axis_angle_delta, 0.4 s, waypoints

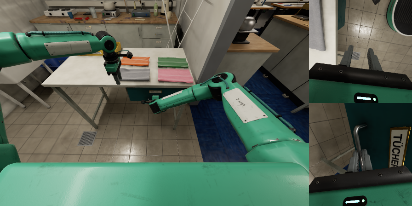R 684 -8 716, 77 0 -63, 63 0 77, 10. L 618 211 987, 0 0 -100, -100 1 0, 36. Base. Head 0 52. Camera 132 1 1384, 62 0 -79, 0 -100 0

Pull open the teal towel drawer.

right position: -2.1 0.1 0.0; rotation: 0.62 -0.79 0.00 0.1; gripper: 0.0
left position: 0.0 0.0 0.0; rotation: 0.55 0.84 -0.05 0.1
base: 0.0 0.0 0.0
head: 0.1 0.0
